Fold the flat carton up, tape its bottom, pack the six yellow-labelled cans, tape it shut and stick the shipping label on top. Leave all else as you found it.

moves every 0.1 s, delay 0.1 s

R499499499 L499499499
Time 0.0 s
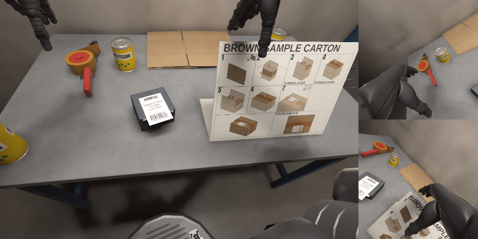C554 R539546339500600500463500593096t515488623i521606624m504606625r487607622l472604602e612540298 L429550338500600500537500407096t515512623i521394624m504394625r487393622l472396602e392536260 E479545

E510501
E535503
L500499498 E566506
R500498498 E589508
E593509
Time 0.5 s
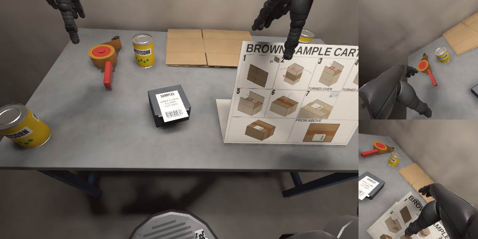C556 R560546329500600500483500598096t515488623i521606624m504606625r487607622l472604602e623540274 L452549350500600500517500402096t515512623i521394624m504394625r487393622l472396602e401535281 E490546

E574507
hold
hold
hold
hold
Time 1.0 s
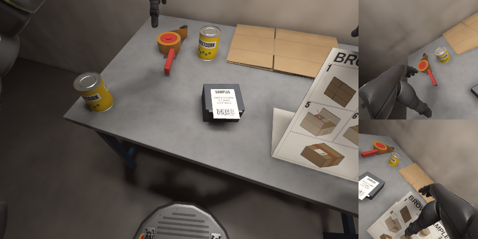C557 R584545311500600500508500600096t515488623i521606624m504606625r487607622l472604602e631539242 L484548358500600500492500400096t515512623i521394624m504394625r487393622l472396602e417535304 E505547

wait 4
Li501500500r500508501l500501501
Li502500500m501500500r500538496l502520507
Lm502500500r502563471l505552499
Li502500500r502555450l507563471
Lr502528451l505543452
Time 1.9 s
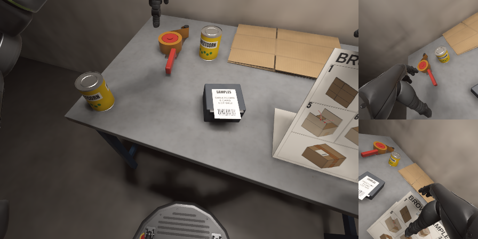C557 R584545311500600500508500600096t515488623i521606624m504606625r487607622l472604602e631539241 L485548358500600500492500400096t515512623i523395624m505394625r488446607l475433608e417535304 E505547

Lr501505472
Ll501500484
Lr500500497l501500498
Lr500500498l501500498 B502501496
Ll500499497 B507506485
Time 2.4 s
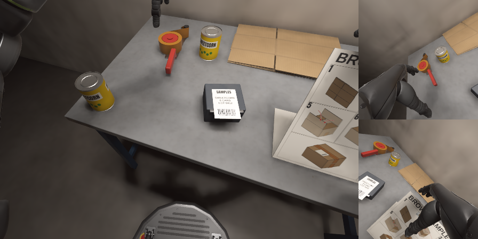C557 R584545311500600500508500600096t515488623i521606624m504606625r487607622l472604602e631539241 L485548358500600500492500400096t515512623i524395624m506394625r490460568l479462563e417535304 E505547

B514512470
B521517454
B527522441
B532525431
B535527426
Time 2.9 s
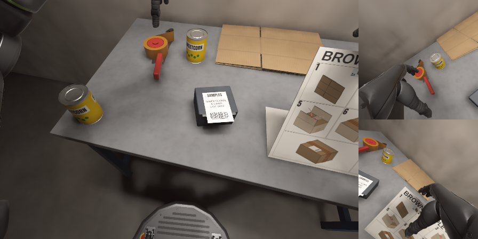C557 R584545311500600500508500600096t515488623i521606624m504606625r487607622l472604602e630539240 L484549358500600500492500400096t515512623i524395624m506394625r490460566l479461560e418535308 E505547

B536526424
B534526427
B530523435
B525520447
B519515460
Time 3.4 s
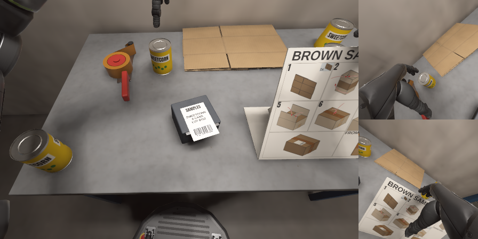C557 R584545311500600500508500600096t515488623i521606624m504606625r487607622l472604602e631539241 L485549358500600499492499400096t515512623i524395624m506394625r490460566l479461560e418535303 E505547

R500499498 B511509475
hold
hold
hold
hold
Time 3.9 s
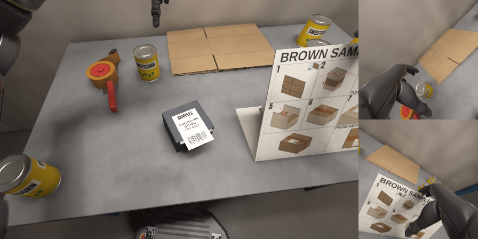C557 R584545310500600500508500600096t515488623i521606624m504606625r487607622l472604602e631539241 L485548357500600500492500400096t515512623i524395624m506394625r490460566l479461560e417535304 E505547

hold
hold
hold
hold
L486511511500508500500
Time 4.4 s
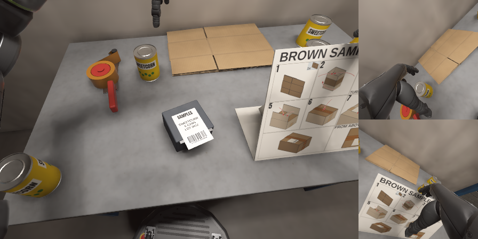C557 R584545311500600500508500600096t515488623i521606624m504606625r487607622l472604602e631539241 L485549358500600500492500400096t515512623i524395624m506394625r490460566l479461560e418535304 E505547

L473524524500515500500
L463533534499519500500
L463532533499520500500
L464531533500520500500
L468529530500519499500
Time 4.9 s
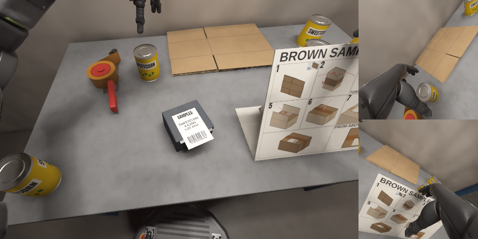C557 R584545311500600500508500600096t515488623i521606624m504606625r487607622l472604602e631539241 L472561370499600498466498406096t515512623i524395624m506394625r490460566l479461560e408546301 E505547

L478519520500513499500
hold
L498499500
hold
hold
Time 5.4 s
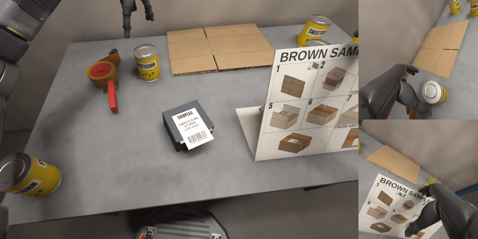C557 R584545311500600500508500600096t515488623i521606624m504606625r487607622l472604602e631539241 L464567377500600498453498412096t515512623i524395624m506394625r490460566l479461560e407549301 E505547

hold
hold
L499498498
hold
R499499499
hold
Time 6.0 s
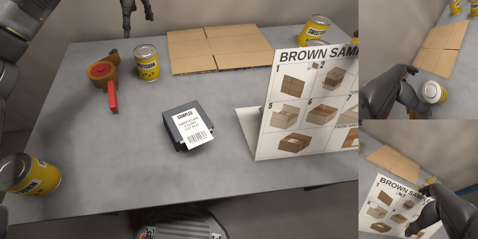C557 R584545311500600500508500600096t515488623i521606624m504606625r487607622l472604602e631539241 L464567377500600498453498412096t515512623i524395624m506394625r490460566l479461560e407549301 E505547

L499499499
hold
L499510500
L499529503
L499545504e495520497
L499547503
L499538501
L500528499
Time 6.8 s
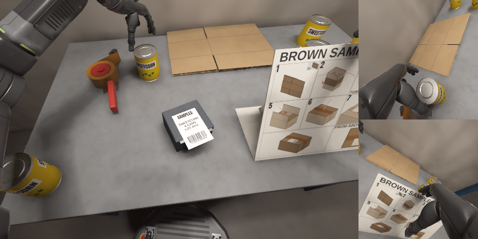C557 R584545311500600500508500600096t515488623i521606624m504606625r487607622l472604602e631539241 L464582378499600498453498412096t515512623i524395624m506394625r490460566l479461560e405555300 E505547

L500520499
L499517499
L499512499
hold
hold
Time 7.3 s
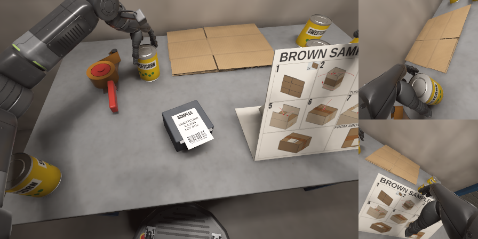C557 R584545311500600500508500600096t515488623i521606624m504606625r487607622l472604602e631539241 L464593378500600498453498412096t515512623i524395624m506394625r490460566l479461560e404561299 E505547

hold
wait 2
Lt500495501i500509501m500506500
Lt500489501i500514501m500511500
Lt500489501i500514500m500512500
Lt500488500i500501500m500511500
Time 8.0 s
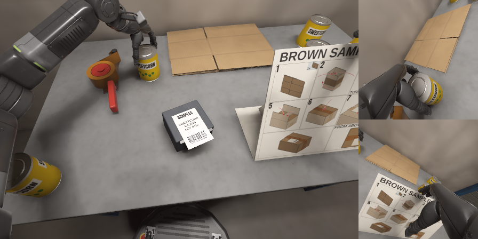C557 R584545311500600500508500600096t515488623i521606624m504606625r487607622l472604602e631539241 L464593378500600498453498412087t515505624i524404625m506402625r490460566l479461560e404561299 E505547

Lt500495501i499501501m501500500r500500499l500500499
Lt500483503i499507502m500504501r500500497l500500497
Lt501472502i499515502m500510500l501500497
Lt501471501i499515501m500512500r500500497
Lt501471499i499517500m500514499r500500497l501499497
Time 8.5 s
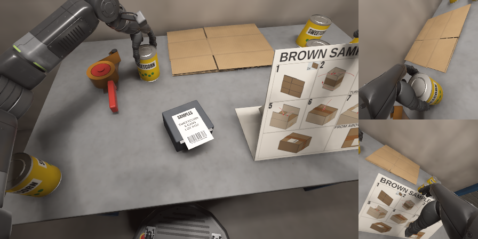C557 R584545311500600500508500600096t515488623i521606624m504606625r487607622l472604602e631539241 L464593378500600498453498412080t515500626i524405626m506405626r490460563l479461557e404561299 E505547

hold
L499495500t501471499r500500497
L499485500m500513499r500499497l500500498
L499471499
L500456499501500500500r500499497l500500498
L500447498
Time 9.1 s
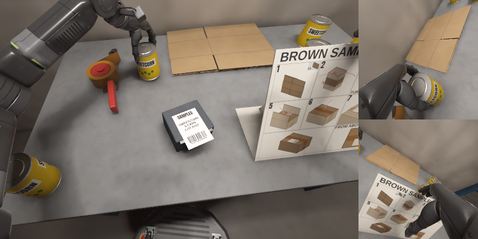C557 R584545311500600500508500600096t515488623i521606624m504606625r487607622l472604602e631539241 L464587378500600498453498412079t515500625i524406626m506406626r490459558l479460553e405557299 E505547

L500444499r500499498l500499498e510473506
L500455499e508476504
L500475499e505487502
Lr499498499l500499499e502496501
hold
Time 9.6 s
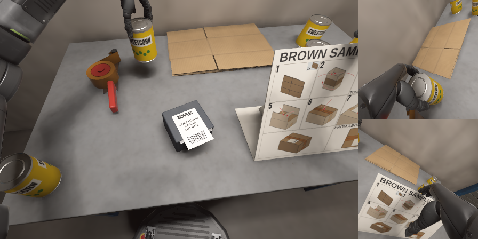C557 R584545311500600500508500600096t515488623i521606624m504606625r487607622l472604602e631539241 L464569378499600499453498412079t515499625i524406626m506406626r490458556l478459551e407549301 E505547

L499497499
hold
hold
L499496498
hold
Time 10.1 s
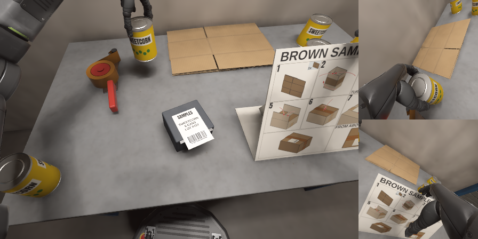C557 R584545310500600500508500600096t515488623i521606624m504606625r487607622l472604602e631539241 L464569378499600498453498412079t515499625i524406626m506406626r489457555l478458551e407549301 E505547

hold
hold
L475497498500496500500
L449497497500493500500
L430497497500491500500
L431497497500491500500e468501479
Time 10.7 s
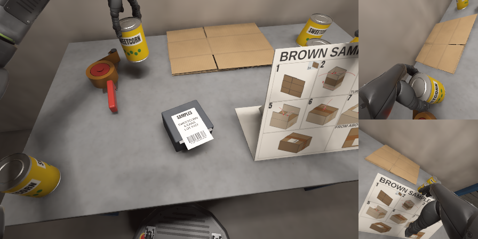C557 R584545310500600500508500600096t515488623i521606624m504606625r487607622l472604602e631539241 L449568377499600498460498409079t515499625i524406626m506406626r489457555l478458551e398550296 E505547

L433497497500491500500e470499478
L434497497500491500500e473499479
L434497497500491500500e477500481
L435497497500490500500e480499482
L434496497500490500500e483498483
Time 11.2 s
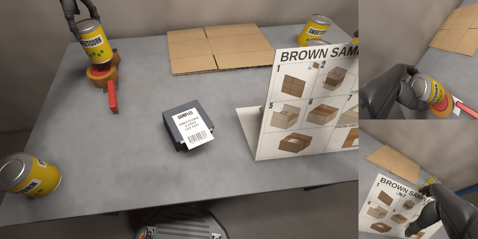C557 R584545311500600500508500600096t515488623i521606624m504606625r487607622l472604602e632539241 L420569376500600498473498404079t515499625i524406626m506406626r489457555l478458551e388550288 E505547

L434497497500491500500e486499485
L436499497500491500500e488498486
L440504497500492501500
L451515497500493501500
L465526498500495501500
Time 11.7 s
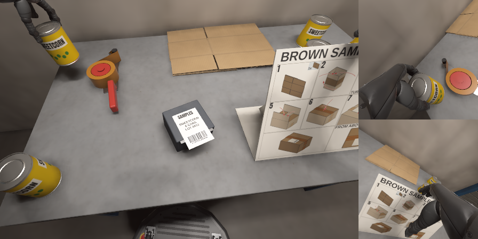C557 R584545311500600500508500600096t515488623i521606624m504606625r487607622l472604602e632539241 L389570375500600498488498401079t515499625i524406626m506406626r489457555l478458551e381549280 E505547

L482537498500497500500
L493539499
L500532499
L502521499
L501514498
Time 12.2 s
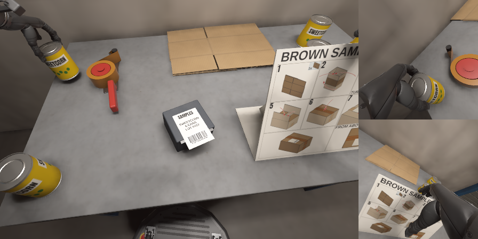C557 R584545311500600500508500600096t515488623i521606624m504606625r487607622l472604602e632539241 L382589375500600498491498400079t515499625i524406626m506406626r489457555l478458551e377557276 E505547

L501511498
L501506498
hold
Lt502472499
hold
hold
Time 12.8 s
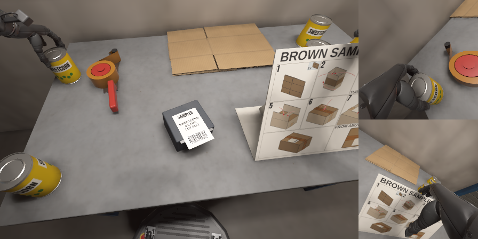C557 R584545311500600500508500600096t515488623i521606624m504606625r487607622l472604602e632539241 L382593375500600498491498400079t515499625i524406626m506406625r489457555l478458551e377558275 E505547

L500497499
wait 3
L501499499t501483501i499510501m500508500
Lt500497500i500502500m500501500
Lt500501500i500499500m500499500
Lt500501500i500498500m500498500
Lt500501500i500498500m500498500
Lt500502500i500498500m500498500
Lt500507499i500493500m500492500r500502502l501501502
L500498499t500509498i500491499m500491500r500501504l500501503
Li499494499r500502507l501502506
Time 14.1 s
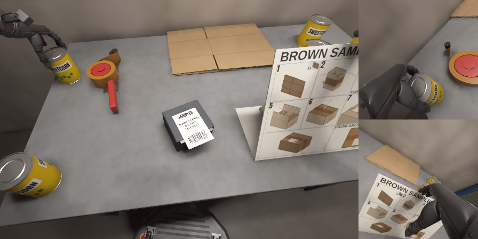C557 R584545311500600500508500600096t515488623i521606624m504606625r487607622l472604602e632539241 L382593375500600498491498400093t515506624i525398625m506399626r490458557l478459552e377558276 E505547

Lt500504499l500501504
Lr500501503
Lt500501500r500500502l500500502
Lr500500502
hold
Lr500500502l501500501
hold
Ll501500501
Lr500501501l500501501
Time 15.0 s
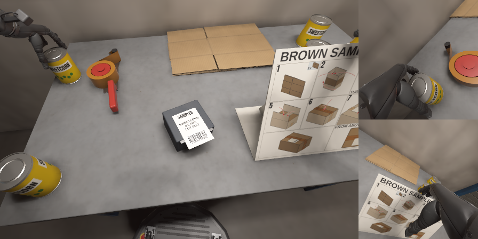C557 R584545311500600500508500600096t515488623i521606624m504606625r487607622l472604602e632539241 L382593375500600498491498400096t515512623i524395624m506394625r490459565l479460559e377558276 E505547

L500495499
L500485499
L500471499
L501456499l501500500
L502448493501502500500
L505447481500505500500
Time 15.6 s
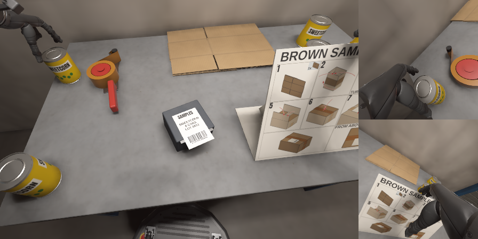C557 R584545311500600500508500600096t515488623i521606624m504606625r487607622l472604602e632539241 L381581375500600498491498400096t515512623i524395624m506394625r490460566l479461559e378553278 E505547

L507458463500510500500
L510474446500515500500
L511491434500518500500e469500448
L513499429499519500500e471499442
L514501427499520499500e475495439
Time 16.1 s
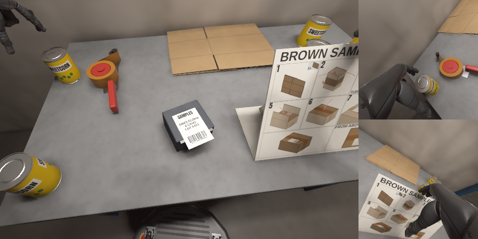C557 R584545311500600500508500600096t515488623i521606624m504606625r487607622l472604602e632539241 L385567357499600499473499404096t515512623i524395624m506394625r490460566l479461559e370551265 E505547

L515500428499520499500
L514501428499520499500
L514500429499520499500
L514500429499520499500
L515500428499521499500e500490438
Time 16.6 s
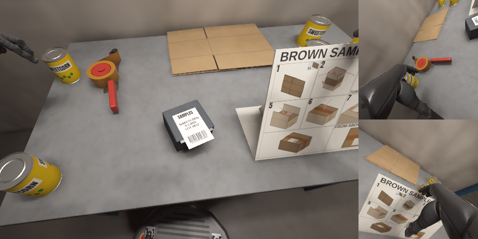C557 R584545311500600500508500600096t515488623i521606624m504606625r487607622l472604602e632539242 L393568319498600499441499419096t515512623i524395624m506394625r490460566l479461559e361546228 E505547

L514501428499520500500
L514501429499520499500
L514501429499520499500
L514500429499520499500
L512500439499517499500
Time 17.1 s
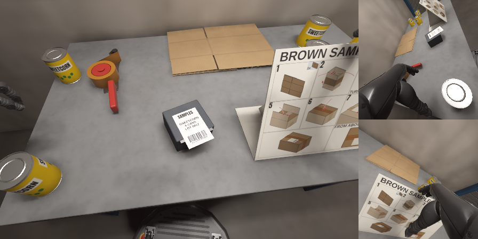C557 R584545311500600500508500600096t515488623i521606624m504606625r487607622l472604602e632539242 L400568285498600500417498444096t515512623i524395624m506394625r490460566l479461559e366544200 E505547

L508500463499511499500
hold
hold
hold
hold
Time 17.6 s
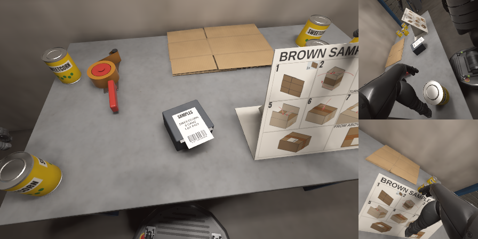C557 R584545311500600500508500600096t515488623i521606624m504606625r487607622l472604602e631539242 L402568272498600500411499455096t515512623i524395624m506394625r490460566l479461559e368545193 E505547

hold
L501500501
hold
hold
L501500501
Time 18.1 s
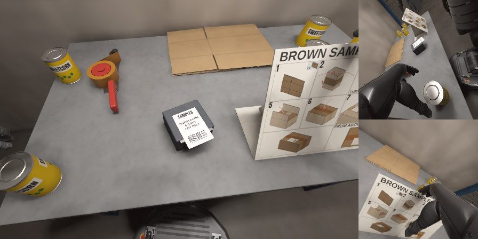C557 R584545311500600500508500600096t515488623i521606624m504606625r487607622l472604602e632539242 L402568272499600499411499455096t515512623i524395624m506394625r490460566l479461559e368545193 E505547

hold
hold
L500519499
L500539499e505505488
L500549498e506506487
L500543499
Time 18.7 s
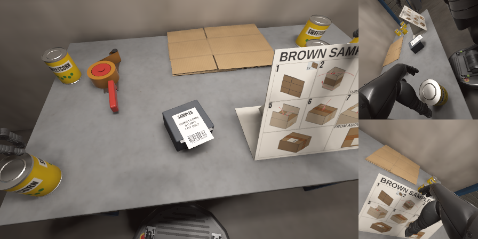C557 R584545311500600500508500600096t515488623i521606624m504606625r487607622l472604602e631539242 L402579272499600499411499455096t515512623i524395624m506394625r490460566l479461559e369545191 E505547

L500533500
L500524500
L500517501
L500514500
L501509500
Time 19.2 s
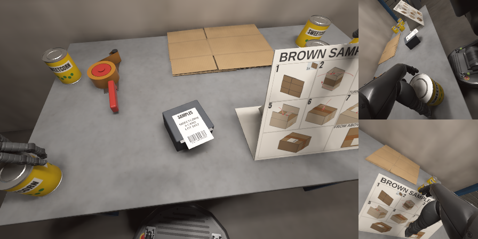C557 R584545311500600500508500600096t515488623i521606624m504606625r487607622l472604602e632539242 L402593272499600499411499455096t515512623i524395624m506394625r490460566l479461559e370546189 E505547

hold
hold
hold
Lt500495501i500505501m500505500
Lt500489501i500511501m500511500
Lt500489501i500512501m500512500
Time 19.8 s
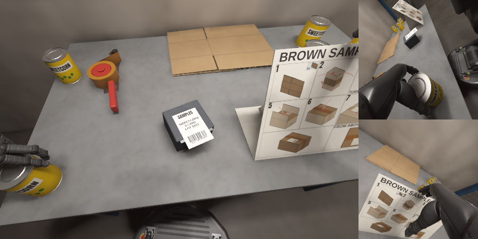C557 R584545311500600500508500600096t515488623i521606624m504606625r487607622l472604602e632539242 L403594272499600499411499455093t515507624i523401626m506399625r490460566l479461559e370546189 E505547

Lt500489500i500510500m500512500
Lt500494501i500498500m500499500r500500499
Lt500483502i500503501m500503500r500500497l500500498
Lt501471502i499510502m500509500
Lt501471501i499513502m500513500r500500497l501500497
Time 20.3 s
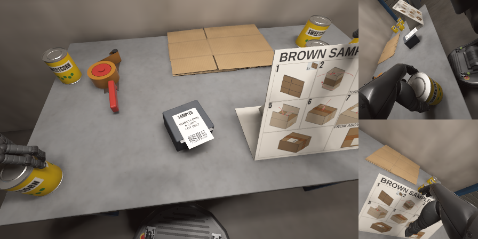C557 R584545311500600500508500600096t515488623i521606624m504606625r487607622l472604602e632539242 L403594272499600500411499455080t515499625i524405626m506405626r490460564l479461558e371546188 E505547

Lt501470499i499516501m500516499r500500497
Lt501470498l501499497
L500495501r500500497
L500485501l500500498
L500472501r500499497l500500498
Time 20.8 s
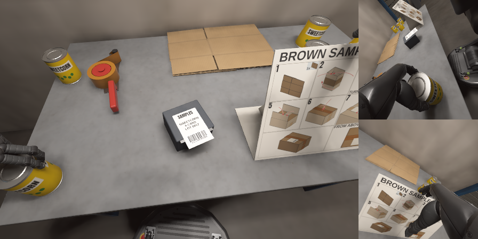C557 R584545311500600500508500600096t515488623i521606624m504606625r487607622l472604602e632539242 L403593272499600499411499455078t515499625i524406626m506405626r490460560l479460554e371546188 E505547

L501459500
L501460500
L501474500r500499498l500499498
Le499502503
hold
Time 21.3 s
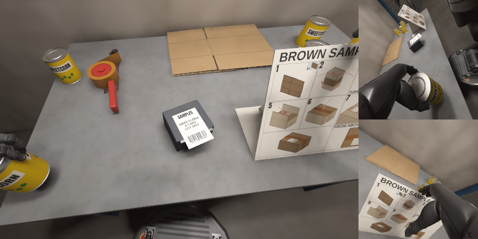C557 R584545311500600500508500600096t515488623i521606624m504606625r487607622l472604602e632539242 L403580272499600500411499455078t515499625i524406626m506405626r490459557l478459552e370545190 E505547

Lr500499499l500499499
hold
hold
L495498525500496500500
L489498551500493500500
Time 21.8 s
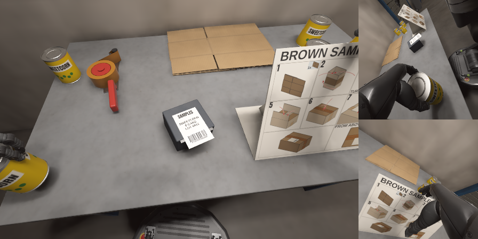C557 R584545311500600500508500600096t515488623i521606624m504606625r487607622l472604602e632539242 L402579272499600499411499455078t515499625i524406626m506405626r490458556l478458551e370545190 E505547

L485498569500491500500
L485498569500490501500
L485497568500490501500
L486497566501490501500
L486497565501490500500
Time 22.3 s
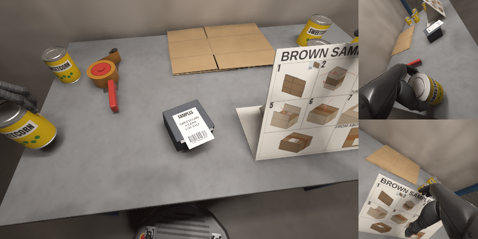C557 R584545311500600500508500600096t515488623i521606624m504606625r487607622l472604602e632539242 L394580306499600498420498440078t515499625i524406626m506405626r490458556l478458551e361545221 E505547

L486497566501490500500
L486497565501491501500
L487500561501491501500
L489511549501492501500e508506540
L492521533501495501500
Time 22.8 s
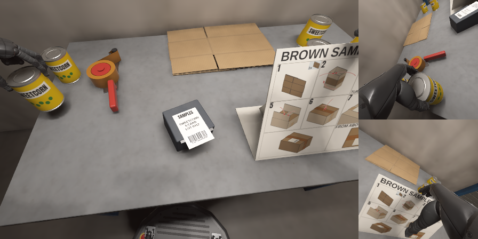C557 R584545311500600500508500600096t515488623i521606624m504606625r487607622l472604602e632539241 L388581334500600498429498429078t515499625i524406626m506405626r490458556l478458551e362550244 E505547

L496523517
L499520505
L501516500
L500512498501499500500
L501506499
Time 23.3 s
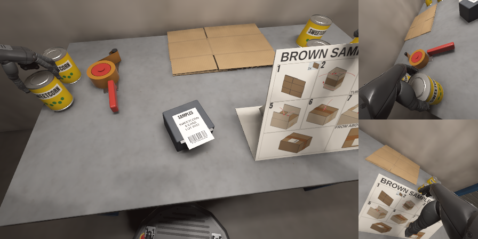C557 R584545311500600500508500600096t515488623i521606624m504606625r487607622l472604602e632539241 L386594341499600498432498427078t515499625i524406626m506405626r490458556l478458551e364552250 E505547

hold
hold
hold
L501497500500500500500
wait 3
L500499499t501473499i498514500m500514499r500499500
